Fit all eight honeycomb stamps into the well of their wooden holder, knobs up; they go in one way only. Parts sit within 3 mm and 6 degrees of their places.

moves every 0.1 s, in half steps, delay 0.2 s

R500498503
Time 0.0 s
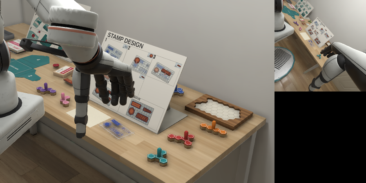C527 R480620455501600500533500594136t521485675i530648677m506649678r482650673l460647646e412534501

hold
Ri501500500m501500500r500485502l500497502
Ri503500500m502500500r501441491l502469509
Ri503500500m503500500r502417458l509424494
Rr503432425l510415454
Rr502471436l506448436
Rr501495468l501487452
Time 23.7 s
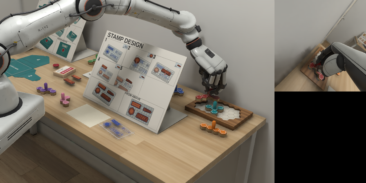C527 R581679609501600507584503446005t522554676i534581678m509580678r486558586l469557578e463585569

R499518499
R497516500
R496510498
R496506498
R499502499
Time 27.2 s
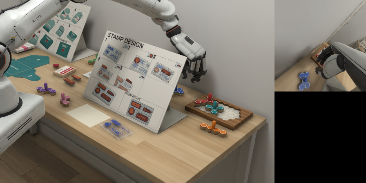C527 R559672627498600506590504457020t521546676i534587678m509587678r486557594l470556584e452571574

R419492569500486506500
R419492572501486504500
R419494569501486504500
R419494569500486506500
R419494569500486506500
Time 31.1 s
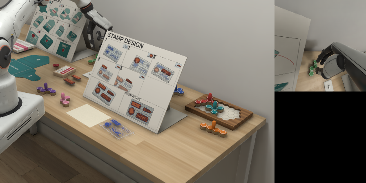C527 R455675717483598496597517518020t521546676i534587678m509587678r486557594l470556584e411585610

R495548491
R499544496t500502500i500497500m500498500
R500534497t500504500i500495500m500495500
R501520499t500504500i500495500
R500510497t500504500i500495500m500495500
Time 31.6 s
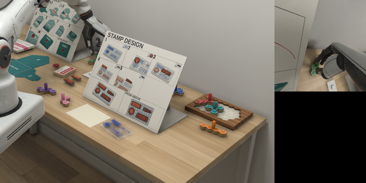C527 R455685716483598496597517518019t521546676i534586678m509587678r486557594l470556584e411587611

R500500497t500503500i500495500m500495500
R500484497t500503500i500494500m500495500
R500472497t500501500i500494500m500495500
R500458497t500502499i499499499m500500499
R500450497t501504499i499500499m500500499r500500497l501500498
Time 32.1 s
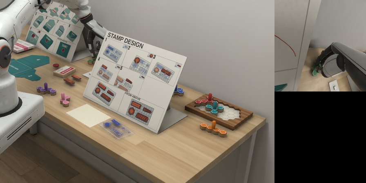C527 R455687716483598496597517518006t521551677i534579679m509579678r486557594l470556584e411588611

R501452499r500500496l501500496
R501464499r500500496
R500480497t500502499i499498499r500501496l500501497
Rl500501498
Rr500501497
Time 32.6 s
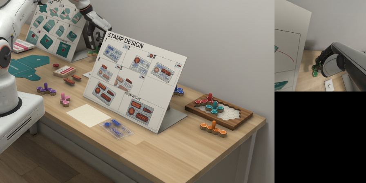C527 R455677716483599497597517518005t522553676i534579678m509579678r486557591l470556581e410584610

hold
R500496497
R496488493
R489478485
R481466479
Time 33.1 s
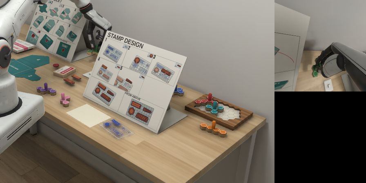C527 R455675716483598496597517518005t521552676i533578678m509579678r486558586l470557579e410583609

R477456475
R473446471
R472442466
R474448469
R480460475
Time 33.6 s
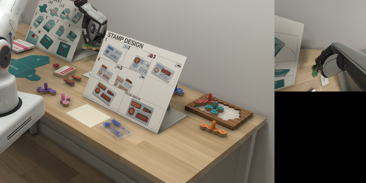C527 R449664710483599497597517519005t521552676i533578678m509579678r486558586l470557579e407571604

R487474482
R492482488
R496490493
hold
hold
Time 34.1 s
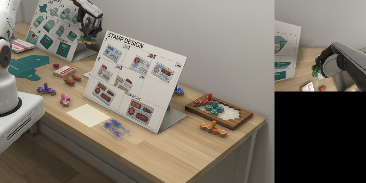C527 R445657706483599497597517518005t521552676i533578678m509579678r486558586l470557579e404562599

hold
hold
B498494495
B494484485
B488472475
B484462466
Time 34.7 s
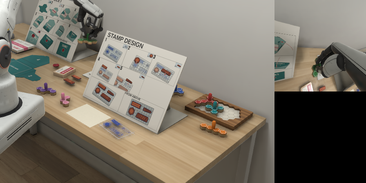C527 R447656704484599496597517517005t521552676i533578678m509579678r486558586l470557578e405562598

B480453458
B477447452
B475442447
B475442446
B474442446
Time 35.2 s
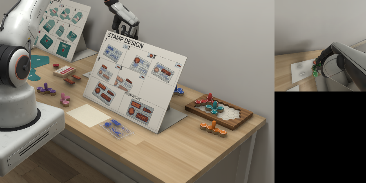C527 R494656674483599499598517503005t521552676i533578678m509579678r486558586l470557578e433562578

B475445449
B478449453
B482456460
B486465468
B490476478
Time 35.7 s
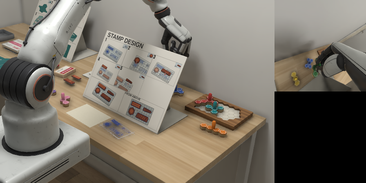C527 R545656627483598503597518484005t521552676i533578678m509579678r486558586l470557578e468562544

B494487487
hold
hold
hold
hold
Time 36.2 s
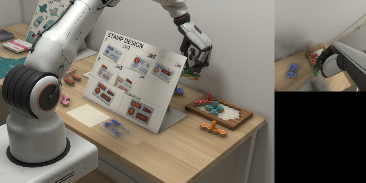C527 R558656611483598504596518478005t521552676i533578678m509579678r486558586l470557578e479562529

hold
R512502492500500497500
R525508485499500496500
R540512479496500493500t499502500l500500499
R554516472496500490500
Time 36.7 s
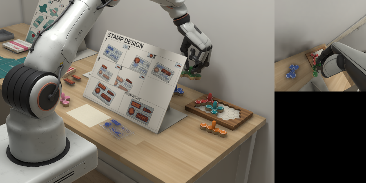C527 R559657611484599503596516478005t521552676i533578678m509579678r486558586l470557578e479562529

R564522466496502487500
R569526463496502484500
R564526469496500487500
R552528474498500489500
R529528484
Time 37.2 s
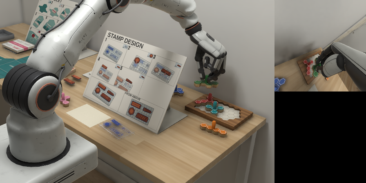C527 R576663603494600499597505477005t520552676i533578678m509579678r486558586l469557578e484566529

R509530492499500496500
R501522499
R499512499
R499504499
R499502499
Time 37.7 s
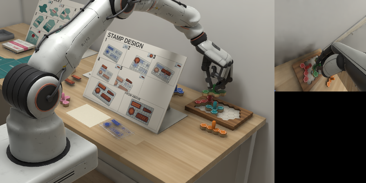C527 R582670601498600498597501477005t520552676i533578678m509579678r486558586l469557578e488571530

hold
hold
hold
R497500497501506501500
R497508497503512503500
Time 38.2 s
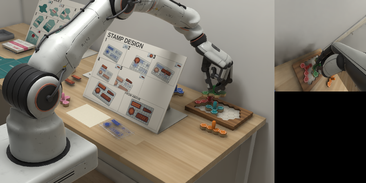C527 R582671601498600498597501477005t520552676i533578678m509579678r486558586l469557578e488571530

R497520497503508503500
R497530497
R497530497t501502499i500499500l501500500
R499522499
R500512497
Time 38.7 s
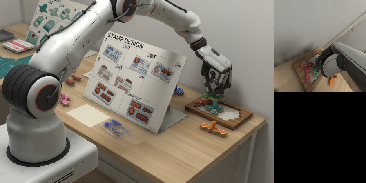C527 R582676601496600499596503472005t520552676i533578678m509579678r486558586l469557578e489574531

R500506497
hold
hold
hold
R497498497502498493500
R496502496503496489500
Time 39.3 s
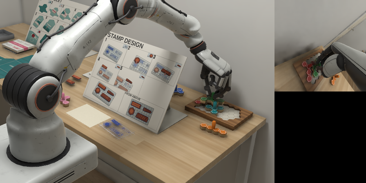C527 R582679601497600499596503472005t521552676i534578678m509579678r486558586l470557578e489575532

R496508496
R497512497
R499516499
R499516499
R500512497
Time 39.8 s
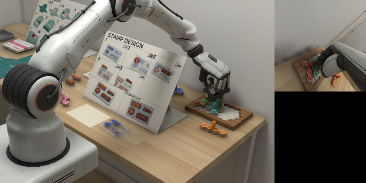C527 R582682600501600501597499474005t521552676i534578678m509579678r486558586l470557578e488573532

R501506499501502499500
R500502500
R499502499500502500500
hold
hold
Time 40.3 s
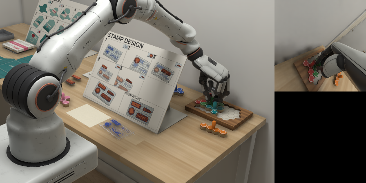C527 R582685601502600501596499473005t521552676i534578678m509579678r486558586l470557578e489575532

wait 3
R500498497t500501500i500499500
Rt500499500i500501500m500501500
Rt500498500i500502500m500502500
Rt500498500i500503500m500503500
Rt500498500
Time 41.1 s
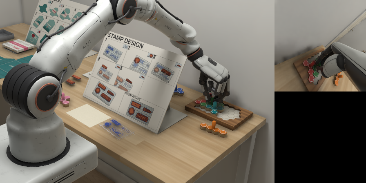C527 R582685600502600501596499473006t521552676i534579678m509579678r486558586l470557578e489575533

Ri500504500m500503500r500500502l500499502
Rr500500503
Rr500499506l500500504
Rr500500503l500500502
Rr500500503l500500502
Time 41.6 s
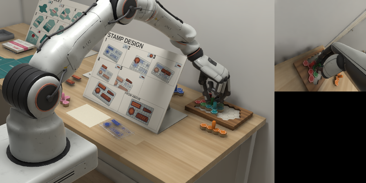C527 R582685600502600501596499473013t521549676i534584678m509584678r486558588l469556580e489575533

Rr500500502l501500502
hold
R499496499l501500502
R499482499l500499501
R497462500l500499501
R491444508500498500500
R481440520500494503500t500497500i500503499m500503500
